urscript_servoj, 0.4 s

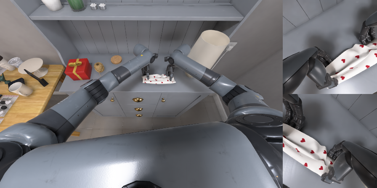R joints 29 52 -39 94 54 -82 42, 547 -287 915, -50 7 -86, 85 -11 -51, 59, tips 17 9 124, 27 84 125, 6 85 125, -16 85 121. L joints 58 1 -53 54 49 -77 52, 576 -121 917, -53 -12 -84, -84 12 52, 52, tips 17 -13 123, 27 -81 124, 6 -81 124, -16 -81 121. Torso joints 768. Base. Camera 114 -9 1504, 47 -6 -88, -13 -99 0
servoj([0.5137, 0.9024, -0.6725, 1.6369, 0.9465, -1.4398, 0.7375]) # right
rq_move(98) # right
set_thumb([0.017, 0.009, 0.124]) # right
set_index([0.027, 0.084, 0.125]) # right
set_middle([0.006, 0.085, 0.125]) # right
set_ring([-0.016, 0.085, 0.121]) # right
servoj([1.0065, 0.0165, -0.9251, 0.9451, 0.8520, -1.3494, 0.9088]) # left
rq_move(118) # left
set_thumb([0.017, -0.013, 0.123]) # left
set_index([0.027, -0.081, 0.124]) # left
set_middle([0.006, -0.081, 0.124]) # left
set_ring([-0.016, -0.081, 0.121]) # left
set_torso([0.768])
set_base([0.000, 0.000, 0.0000])

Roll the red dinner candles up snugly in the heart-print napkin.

servoj([0.5528, 0.8763, -0.6824, 1.5780, 0.9498, -1.4387, 0.7158]) # right
rq_move(112) # right
set_thumb([0.017, 0.015, 0.124]) # right
set_index([0.027, 0.082, 0.125]) # right
set_middle([0.006, 0.084, 0.125]) # right
set_ring([-0.016, 0.079, 0.121]) # right
servoj([0.9741, 0.0552, -0.9279, 1.0565, 0.8076, -1.3668, 0.9539]) # left
rq_move(134) # left
set_thumb([0.017, -0.018, 0.123]) # left
set_index([0.027, -0.078, 0.124]) # left
set_middle([0.006, -0.079, 0.124]) # left
set_ring([-0.016, -0.079, 0.121]) # left
set_base([0.000, 0.000, 0.0003])
